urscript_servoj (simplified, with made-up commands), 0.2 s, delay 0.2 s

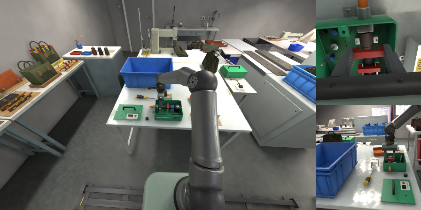R joints 4 47 29 81 -25 58 -58, 631 143 90, 0 0 -100, 100 -2 0, 49. Torso joints 451. Base. Camera 13 152 703, 69 2 -72, 2 -100 0
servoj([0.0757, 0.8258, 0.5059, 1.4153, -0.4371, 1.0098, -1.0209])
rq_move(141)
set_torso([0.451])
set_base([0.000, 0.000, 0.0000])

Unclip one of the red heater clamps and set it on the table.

servoj([0.1423, 0.8766, 0.5050, 1.2400, -0.4253, 1.1285, -1.1568])
rq_move(164)
